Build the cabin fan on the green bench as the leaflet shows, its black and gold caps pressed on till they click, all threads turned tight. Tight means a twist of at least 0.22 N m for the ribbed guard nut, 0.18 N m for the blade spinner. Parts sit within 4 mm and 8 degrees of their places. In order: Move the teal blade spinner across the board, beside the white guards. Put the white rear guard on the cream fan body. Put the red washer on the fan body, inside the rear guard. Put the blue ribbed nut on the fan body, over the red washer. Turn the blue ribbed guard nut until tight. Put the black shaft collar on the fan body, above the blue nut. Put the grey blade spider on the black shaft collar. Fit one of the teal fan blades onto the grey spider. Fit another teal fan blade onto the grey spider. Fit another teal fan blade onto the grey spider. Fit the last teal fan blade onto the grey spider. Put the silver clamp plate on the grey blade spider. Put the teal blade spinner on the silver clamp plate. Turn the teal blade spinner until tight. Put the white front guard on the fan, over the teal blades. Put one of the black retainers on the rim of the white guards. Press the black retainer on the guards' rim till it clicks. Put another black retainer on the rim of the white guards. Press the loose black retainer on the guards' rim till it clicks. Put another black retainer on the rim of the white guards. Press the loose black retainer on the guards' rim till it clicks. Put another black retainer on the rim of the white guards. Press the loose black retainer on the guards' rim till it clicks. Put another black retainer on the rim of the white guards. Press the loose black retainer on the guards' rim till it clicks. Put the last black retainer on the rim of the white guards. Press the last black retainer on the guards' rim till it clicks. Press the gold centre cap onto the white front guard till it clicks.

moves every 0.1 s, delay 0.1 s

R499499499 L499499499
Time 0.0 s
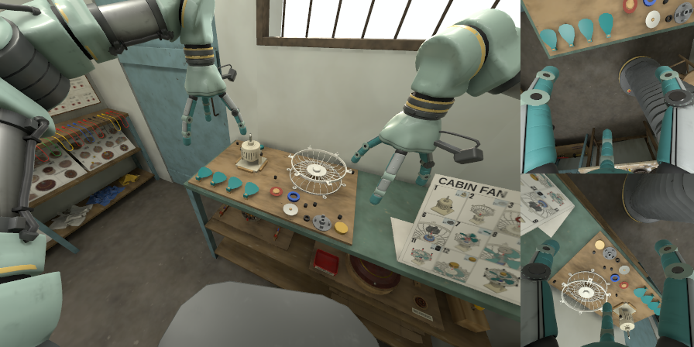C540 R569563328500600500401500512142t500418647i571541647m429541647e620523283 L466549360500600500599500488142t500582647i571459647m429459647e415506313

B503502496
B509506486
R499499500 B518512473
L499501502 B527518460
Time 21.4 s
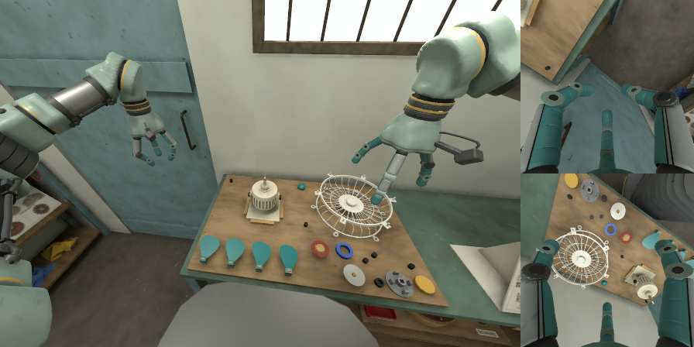C540 R569564328500600500401500512142t500418647i571541647m429541647e620524283 L415578368499600500458500409046t500531646i527485646m473484646e384537306

hold
hold
hold
hold
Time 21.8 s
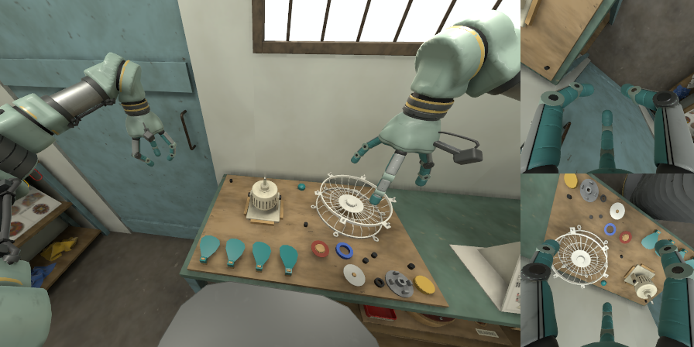C540 R569563328500600500401500512142t500418647i571541647m429541647e621523283 L414578368500600500458500409046t500531646i527485646m473484646e385537306

R506502504t500502500i499499500m501499500 L516496497500508500500i499500500
R511505509t500510500i492495500m508495500 L531495495499516500500t500498500i497501500m503502500
R515507512t500512500i490494500m510494500 L549496493498527500500t500490497i487507495m513508495
R517509514t500511500i491495500m509495500 L560499491498534500500t500498500i497501500m503502500
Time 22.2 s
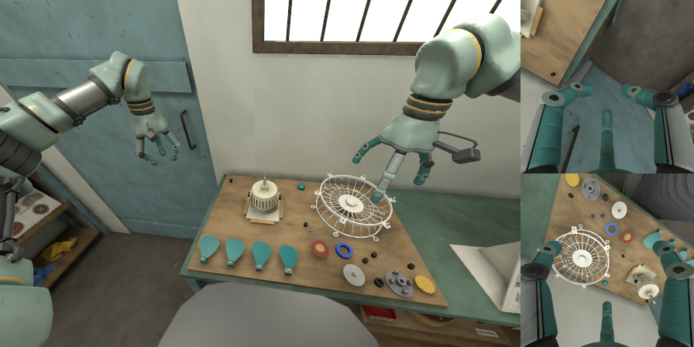C540 R572565330500600500401500512131t500427647i564537647m436537647e621524283 L423578367500600499444499417039t500529646i523486645m476486645e388536308

R519512516t500507499i491495499m509495499 L566501491498540500500t500490497i487508495m513507495
R520515518t500506500i491495500m509495500 L568502490497543500500t500503502i505497503m495497503
R521517519t500505500i491495500m509495500 L567503490497546500500
R521519520t500506500i490494500m510494500 L566504490497547501500
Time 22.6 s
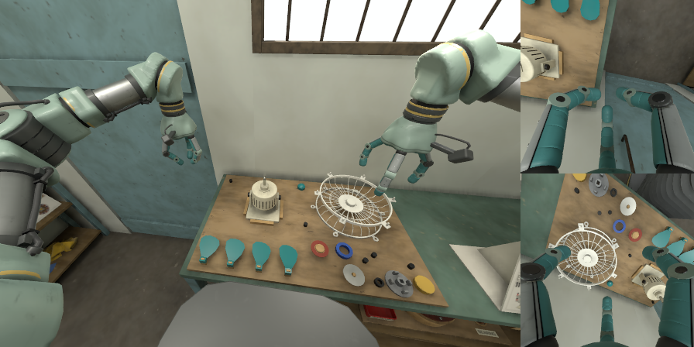C540 R578570337500600500401500512109t500436647i553531647m447531647e621527283 L445579364498600497412497454033t500526646i521488646m479488646e398534316

R521519520t500507500i490494500m510494500 L564504490497548501500
R521519520t500508500i490494500m510494500 L563504490497548502500
R521520520t500508500i490494500m510494500 L560505491498548502500
R521520520t500508500i490494500m510494500 L559505491498548502500
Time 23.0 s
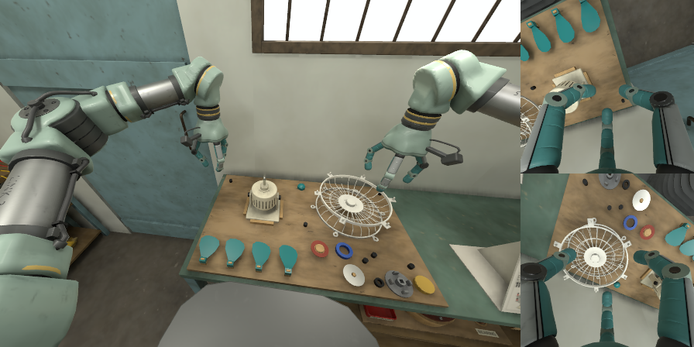C540 R585577344500600500401500512085t500445647i542524647m458524647e621531285 L466580362493600495401494509040t500528647i524486647m476486647e414531322

R520520519t500508500i489494500m511494500 L558505491499548502500
R520520519t500508500i489494500m511494500 L557505491499548502500
R519519519501501500500t500511500i489494500m511494500 L556506491500548502500
R520519519502503500500t500512500i495497500m505497500 L556507491500548503500
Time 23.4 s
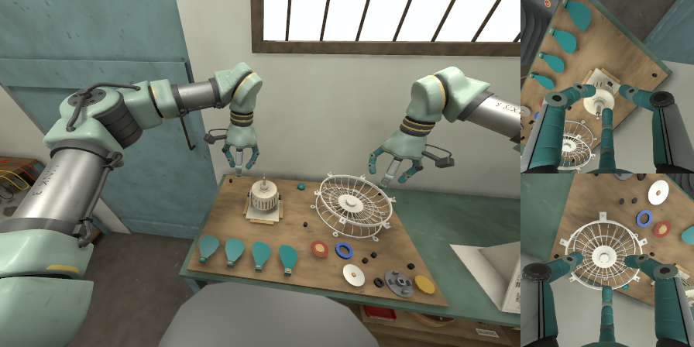C540 R591584350500600499401500512063t500453647i531518647m469518647e620533286 L484582360489599498417492556040t500528647i524486647m476486647e426529326

R519519519502505501500t500512500i496497500m504497500 L556507491500548503500
R520520519503507501500t500512500i498499500m502499500 L556507491501548503500
R520520519504509502500t500506498i489494496m511494496 L555508491501548502500
R519520519505511502500t500503500i499500500m501500500 L555509491502548502500
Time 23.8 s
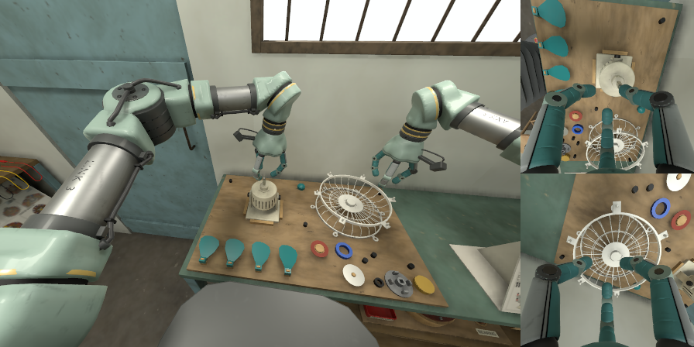C540 R599592358498600502402497519041t500469646i524514646m476514646e619539289 L506586357486599506468489594040t500528647i524486647m476486647e447527327

R519520519506513503500t500506498i493496497m507496497 L556511490502548502500
R519520519507514503500t500514496i486492494m514492494 L557512490502548502500
R519520518507515503500t500501500i501500500m499500500 L558514490503548501500
R519521518507516502500t500496502i507504503m493504503 L559516490503548501500
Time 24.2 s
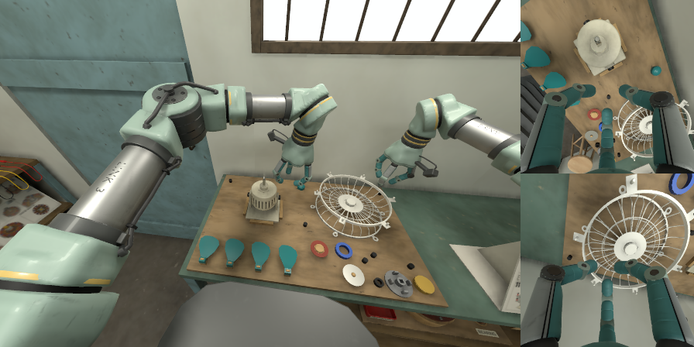C540 R605599366495599510406492534019t500478644i513508642m487508642e619546290 L525590355490598515524488596040t500528647i524486647m476486647e463528326

R519521518507516502500t500493503 L560519490503547500500
R518520517508516502500 L559523491503546500500
R516519515507513501500 L556530491503544499500e540532492
R513517513506511501500 L550536492503541499500e535535492
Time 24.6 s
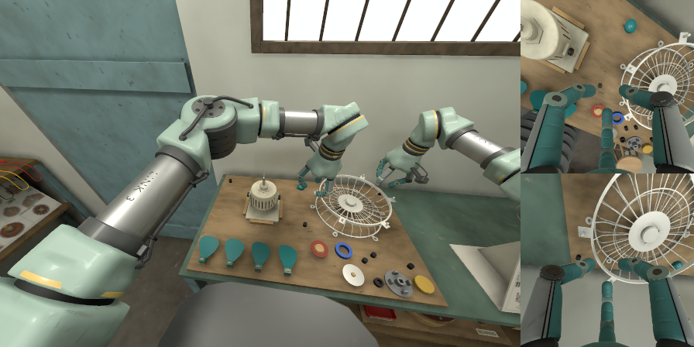C540 R612607372495598519414486550040t500472647i524514647m476514647e619552290 L546598353499598521571485569040t500528647i524486647m476486647e478534323

R510516511505509500500 L537540493503535499500e524537495
R508514509504508500500 L523539496502528499500
R505510505 L510527497502517499500
L503513499501508499500
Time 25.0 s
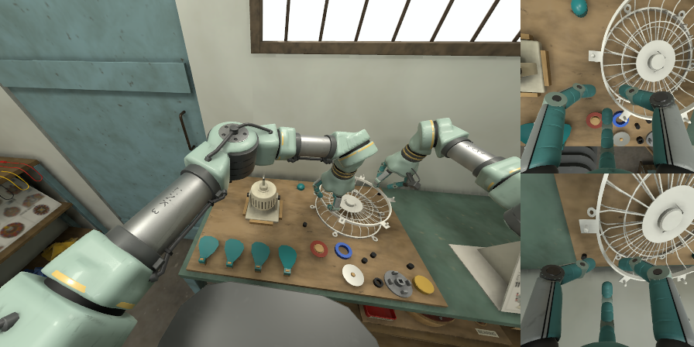C540 R615612376496597523419483557040t500471647i524514647m476514647e618555291 L557611351507597522589484542040t500528647i524486647m476486647e483543322

hold
hold
hold
R499498499
